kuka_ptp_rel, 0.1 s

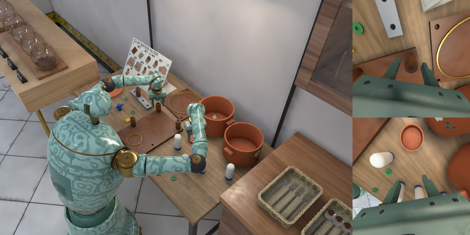R joints 113 57 -78 100 -133 128 -55, 571 -318 152, 0 0 -100, 79 -61 0, 57. L joints 116 7 -100 52 -112 102 62, 693 71 80, 1 -1 -100, 76 -65 1, 54. Torso joints 112. Base. Camera -324 -934 1429, 53 45 -72, 63 -77 -1

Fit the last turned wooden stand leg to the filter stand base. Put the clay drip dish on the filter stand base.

R: PTP_REL {A1 -0.13, A2 -2.03, A3 -1.66, A4 -2.16, A5 1.00, A6 -2.62, A7 -8.74}
R: GRIP(96.6)
L: PTP_REL {A1 1.60, A2 0.27, A3 -0.19, A4 -0.53, A5 0.44, A6 1.67, A7 -1.15}
